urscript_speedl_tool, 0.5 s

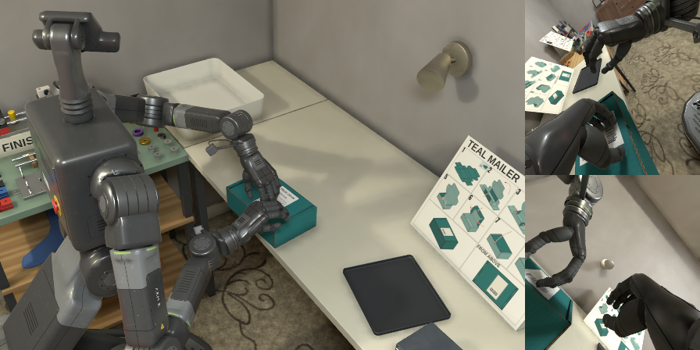R 19 1005 1144, 79 48 37, 33 -85 41, 16, tips 15 31 125, 21 62 125, 4 63 126, -13 63 121, -27 65 109. L -40 1054 1286, -3 100 4, -65 -5 76, 41, tips 15 -19 124, 21 -74 125, 5 -76 126, -12 -75 122, -28 -77 109. Base. Camera 1894, -1 60 80, 100 2 0

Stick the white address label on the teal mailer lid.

speedl(in_tool([-0.012, 0.005, -0.002, 0.00, 0.00, 0.00]), a=5) # right
rq_move(168) # right
set_thumb([0.001, -0.022, 0.000]) # right
set_index([0.000, 0.021, 0.000]) # right
set_middle([0.000, 0.021, 0.000]) # right
set_ring([0.000, 0.021, 0.000]) # right
set_little([0.001, 0.022, 0.000]) # right
speedl(in_tool([0.002, 0.011, -0.039, 0.00, 0.00, 0.00]), a=5) # left
rq_move(102) # left
set_thumb([0.000, 0.019, -0.001]) # left
set_index([0.000, -0.018, 0.000]) # left
set_middle([-0.002, -0.019, -0.001]) # left
set_ring([0.000, -0.018, 0.000]) # left
set_little([0.000, -0.017, 0.000]) # left
set_base([0.000, 0.000, 0.000])
